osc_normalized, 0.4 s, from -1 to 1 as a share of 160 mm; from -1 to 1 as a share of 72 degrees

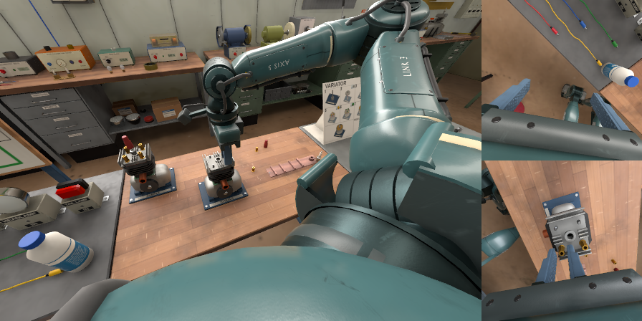R 372 -236 178, 0 0 -100, 93 -36 0, 20. L 391 391 259, -1 0 -100, 21 -98 0, 110. Base. Head -40 45. Camera 92 -52 497, 54 -46 -71, -64 -77 0

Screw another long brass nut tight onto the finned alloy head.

[0.000, 0.000, 0.000, 0.003, 0.004, 0.505, 0.63, 0.000, 0.000, 0.000, 0.000, 0.000, 0.000, -1.00, 0.000, 0.000, 0.000, 0.000, 0.000]
